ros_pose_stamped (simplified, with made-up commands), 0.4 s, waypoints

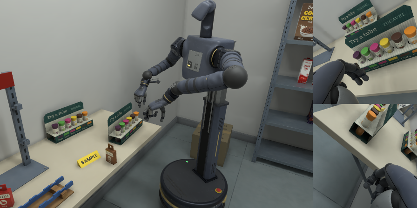R 320 -301 843, 0 0 -100, 83 56 0, 34, tips 15 13 124, 15 80 125, 7 43 75, -10 40 66, -21 39 59. L 452 120 946, 4 -3 -100, -84 55 -5, 60, tips 14 -9 124, 24 -84 125, 6 -85 126, -10 -40 66, -22 -39 59. Base. Camera 1004 1070 1502, -47 -79 -39, -87 49 4
right_pose: {position: {x: 0.3197, y: -0.3012, z: 0.8429}, orientation: {x: -0.467, y: -0.884, z: 0.001, w: 0.000}}
right_gripper: {position: 0.0337}
right_thumb: {thumb_x: 0.0155, thumb_y: 0.0130, thumb_z: 0.1244}
right_index: {index_x: 0.0153, index_y: 0.0803, index_z: 0.1249}
right_middle: {middle_x: 0.0065, middle_y: 0.0431, middle_z: 0.0745}
right_ring: {ring_x: -0.0096, ring_y: 0.0398, ring_z: 0.0658}
right_little: {little_x: -0.0214, little_y: 0.0392, little_z: 0.0594}
left_pose: {position: {x: 0.4522, y: 0.1205, z: 0.9463}, orientation: {x: -0.475, y: 0.880, z: -0.023, w: 0.008}}
left_gripper: {position: 0.0601}
left_thumb: {thumb_x: 0.0145, thumb_y: -0.0092, thumb_z: 0.1243}
left_index: {index_x: 0.0240, index_y: -0.0841, index_z: 0.1254}
left_middle: {middle_x: 0.0059, middle_y: -0.0846, middle_z: 0.1257}
left_ring: {ring_x: -0.0098, ring_y: -0.0404, ring_z: 0.0661}
left_little: {little_x: -0.0216, little_y: -0.0392, little_z: 0.0593}
base: {forward: 0.0000, left: 0.0000, turn_left: 0.000}

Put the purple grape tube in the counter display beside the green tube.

right_pose: {position: {x: 0.3199, y: -0.3013, z: 0.8428}, orientation: {x: -0.464, y: -0.886, z: 0.001, w: 0.001}}
right_thumb: {thumb_x: 0.0156, thumb_y: 0.0130, thumb_z: 0.1244}
right_index: {index_x: 0.0149, index_y: 0.0806, index_z: 0.1254}
right_middle: {middle_x: 0.0066, middle_y: 0.0432, middle_z: 0.0738}
right_ring: {ring_x: -0.0097, ring_y: 0.0399, ring_z: 0.0654}
right_little: {little_x: -0.0211, little_y: 0.0393, little_z: 0.0591}
left_pose: {position: {x: 0.4198, y: 0.1377, z: 0.9513}, orientation: {x: -0.476, y: 0.879, z: -0.001, w: 0.002}}
left_gripper: {position: 0.0602}
left_thumb: {thumb_x: 0.0146, thumb_y: -0.0093, thumb_z: 0.1243}
left_index: {index_x: 0.0239, index_y: -0.0843, index_z: 0.1254}
left_middle: {middle_x: 0.0059, middle_y: -0.0847, middle_z: 0.1256}
left_ring: {ring_x: -0.0098, ring_y: -0.0400, ring_z: 0.0657}
left_little: {little_x: -0.0214, little_y: -0.0392, little_z: 0.0594}
